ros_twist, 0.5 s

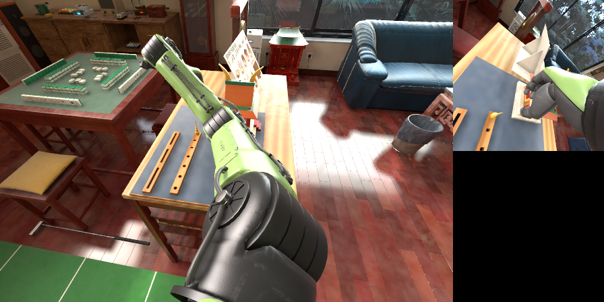R 412 -664 210, -18 -2 -98, -10 -99 4, 30, tips 15 24 125, 24 70 126, 6 68 126, -10 40 66. Base. Head -70 46. Camera 64 -75 602, 24 -65 -72, -94 -34 -1

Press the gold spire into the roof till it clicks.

twist: {linear: {x: 0.014, y: 0.017, z: -0.242}, angular: {x: 0.05, y: 0.05, z: -0.06}}
gripper: {position: 0.025}
thumb: {thumb_x: 0.000, thumb_y: 0.007, thumb_z: 0.000}
index: {index_x: 0.000, index_y: -0.009, index_z: -0.002}
middle: {middle_x: 0.000, middle_y: -0.002, middle_z: 0.000}
ring: {ring_x: 0.000, ring_y: 0.000, ring_z: 0.003}
cmd_vel: {linear: {x: 0.000, y: 0.000}, angular: {z: 0.000}}
head: {pan: 0.00, tilt: 0.00}
